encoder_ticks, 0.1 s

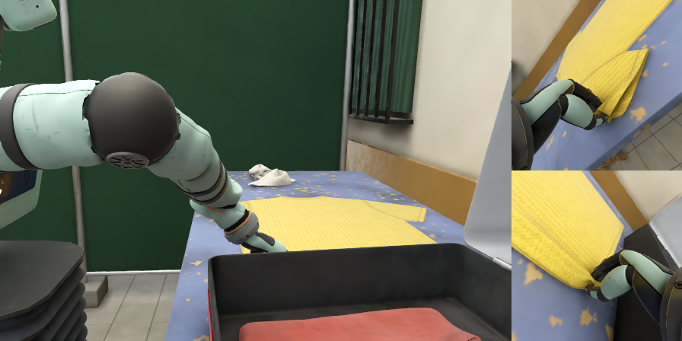R joints 106 39 -105 98 -147 70 -99, 575 -42 12, 1 0 -100, 100 0 1, 13, tips 13 27 103, 17 52 104, 3 54 104. L joints -9 85 7 112 79 -51 40, 451 466 13, 0 0 -100, -100 0 0, 9, tips 13 -30 103, 17 -51 104, 4 -53 104. Torso joints 170. Base. Camera 484 -682 352, 9 98 -19, 100 -9 2
3259,2490,857,3160,376,2844,923,13,13,27,103,17,52,104,3,54,104,1947,3020,2129,3318,2942,1470,2508,9,13,-30,103,17,-51,104,4,-53,104,170,0,0,2048

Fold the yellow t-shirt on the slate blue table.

3256,2488,856,3156,378,2841,920,29,13,18,105,18,61,105,3,60,105,1957,3019,2117,3313,2942,1469,2506,29,13,-18,104,18,-61,106,4,-60,105,169,0,0,2048
